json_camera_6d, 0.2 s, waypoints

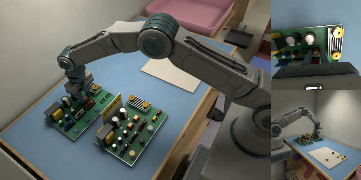R -216 32 955, 6 65 76, 58 -64 50, 27. Base. Camera 774, -6 -65 -76
{"arm": {"position": [-0.216, 0.032, 0.955], "rotation": [-0.809, -0.413, 0.418, 0.585, -0.640, 0.498], "gripper": 0.027}, "base": [0.000, 0.000, 0.000]}

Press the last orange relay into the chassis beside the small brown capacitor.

{"arm": {"position": [-0.214, 0.022, 0.945], "rotation": [-0.809, -0.413, 0.419, 0.585, -0.641, 0.498], "gripper": 0.027}, "base": [0.000, 0.000, 0.000]}
